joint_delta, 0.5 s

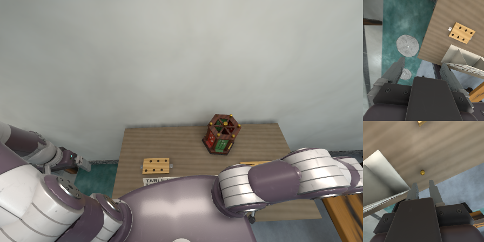R joints 96 54 52 102 0 -29 -68, 41 -364 116, 0 -1 -100, -47 -88 1, 30. L joints 38 6 24 124 0 27 -38, 277 360 407, -1 0 -100, 0 -100 0, 94. Torso joints 955. Base. Camera 10 -16 1019, 55 -12 -83, -21 -98 0

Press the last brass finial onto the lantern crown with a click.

R499606497398500500501506 L500501500499500500499500 B500500500
